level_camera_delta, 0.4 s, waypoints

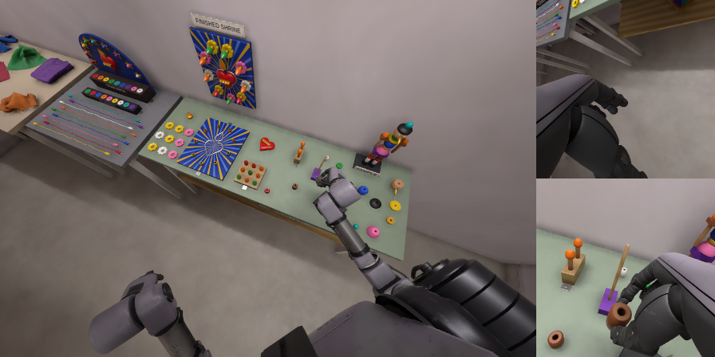R 230 709 307, -27 95 14, 55 3 83, 10, tips 14 28 124, 22 63 125, 5 45 63, -12 42 56, -28 40 51. L -345 661 -111, -8 90 -43, 42 -36 -83, 96, tips 15 12 123, 26 -105 124, 5 -106 125, -16 -106 122, -40 -102 103. Base. Head -28 66. Camera 887, 0 91 41, 100 0 0

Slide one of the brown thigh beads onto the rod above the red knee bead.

R598505417499538499490t503514496i499486495m500500500r500500500l500500500 L500500500500500500500t500500500 B500500500
